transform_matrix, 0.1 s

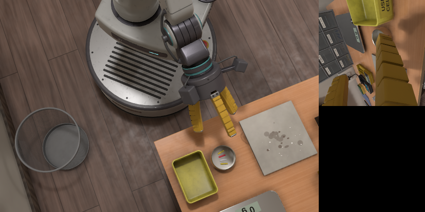R 337 349 854, 50 63 -59, -37 -46 -81, 81. Camera 507 281 1656, -19 -10 -98, -39 92 -2
matrix: 0.782 -0.367 0.504 0.337 -0.624 -0.461 0.631 0.349 0.001 -0.808 -0.589 0.854; gripper: 0.081

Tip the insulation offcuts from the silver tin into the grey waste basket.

matrix: 0.780 -0.367 0.507 0.351 -0.626 -0.461 0.630 0.369 0.003 -0.808 -0.589 0.829
